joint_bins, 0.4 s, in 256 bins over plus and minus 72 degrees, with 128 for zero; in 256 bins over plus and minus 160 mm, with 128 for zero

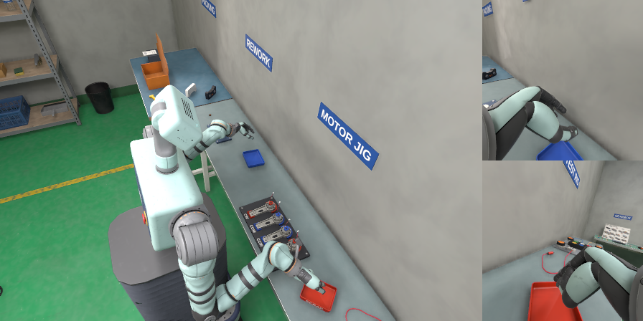R joints -3 12 0 129 -9 -97 120, 410 -399 77, 61 -16 -78, 8 -96 26, 0, tips 18 37 68, 15 41 105, 5 37 62. L joints 7 24 10 130 33 -87 112, 490 332 162, 69 -39 -61, -50 -87 0, 18, tips 13 -18 105, 12 -61 106, 5 -36 62. Torso joints 252. Base. Camera -11 -670 1080, 29 65 -70, 91 -40 0

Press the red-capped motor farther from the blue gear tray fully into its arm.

128 129 129 127 129 129 128 0 128 128 128 128 128 128 128 128 128 129 127 127 129 127 126 129 57 128 128 128 128 128 128 128 128 128 128 111 210 128
